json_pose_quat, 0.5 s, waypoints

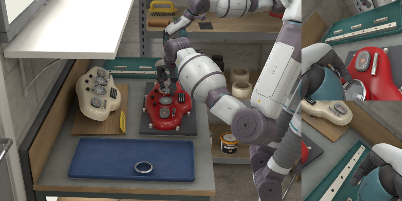R 464 -390 120, 0 0 -100, 98 18 0, 23, tips 21 28 153, 23 88 155, 8 54 93. L 492 -83 77, -2 -2 -100, -57 82 -1, 38, tips 21 -18 153, 22 -97 155, 9 -56 78. Base. Camera 451 1592 925, 6 -88 -48, -100 -6 -1
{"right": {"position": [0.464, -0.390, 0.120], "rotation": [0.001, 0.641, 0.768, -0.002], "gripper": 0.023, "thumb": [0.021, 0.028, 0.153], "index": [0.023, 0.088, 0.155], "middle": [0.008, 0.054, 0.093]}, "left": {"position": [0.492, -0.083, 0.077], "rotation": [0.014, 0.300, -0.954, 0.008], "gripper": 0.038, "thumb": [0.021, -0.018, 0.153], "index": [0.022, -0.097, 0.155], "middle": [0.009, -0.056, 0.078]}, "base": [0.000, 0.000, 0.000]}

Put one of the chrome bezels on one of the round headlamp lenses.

{"right": {"index": [0.022, 0.088, 0.155], "middle": [0.008, 0.055, 0.093]}, "left": {"position": [0.492, -0.083, 0.074], "rotation": [-0.003, 0.300, -0.954, 0.002], "gripper": 0.023, "thumb": [0.023, -0.032, 0.151], "index": [0.023, -0.082, 0.152]}}
